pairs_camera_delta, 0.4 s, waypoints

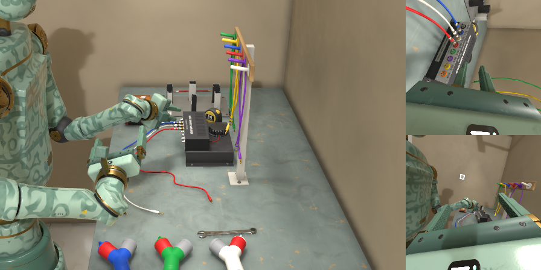R -200 8 1313, 3 -68 74, 93 -26 -27, 110. L -97 -73 1874, 60 5 80, 43 -86 -27, 27. Base. Camera 1759, 3 -88 -46

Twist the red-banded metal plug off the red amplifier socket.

R: position x=+0 y=+0 z=+0 | L: position x=-15 y=+11 z=+27 rotation rx=-15.1 ry=-18.6 rz=-15.3 | base forward=+0 left=+0 turn_left=+0.0
